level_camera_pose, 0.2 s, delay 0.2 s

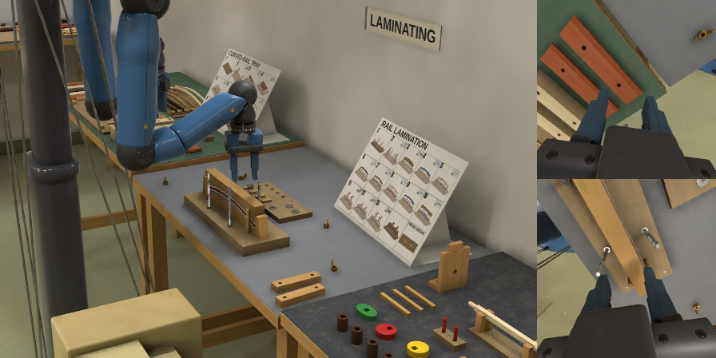R -58 756 1982, 2 100 1, 98 -2 21, 44. L -357 737 2522, 4 99 9, -40 10 -91, 44. Base. Camera 935, 0 36 93, 100 -1 0
R485689746502600501598498521044 L411684881504599509460510409044 B500500500

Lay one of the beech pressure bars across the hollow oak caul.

R493695728500600500600500495044
